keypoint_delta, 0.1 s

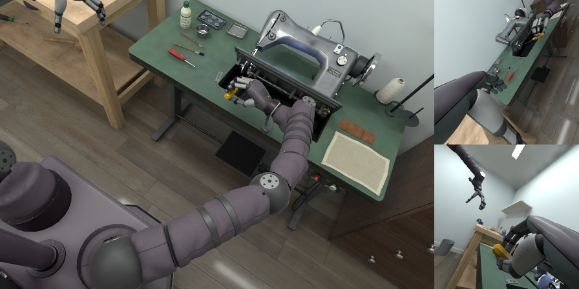R 155 765 639, -69 58 42, -38 -80 47, 16, tips 14 25 140, 21 56 141, 4 55 140, -13 53 136, -27 53 121. L -351 622 742, 0 100 0, -87 0 -49, 114, tips 15 25 137, 21 -109 140, 4 -110 141, -13 -110 136, -28 -109 119. Camera 1646, 12 87 48, 99 -14 0

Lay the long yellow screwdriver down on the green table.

R500499500495489508506513494t502532489i498484493m501487493r501498500l500500500 L500500500t500500501i500500500m500500500r500500500l500498499
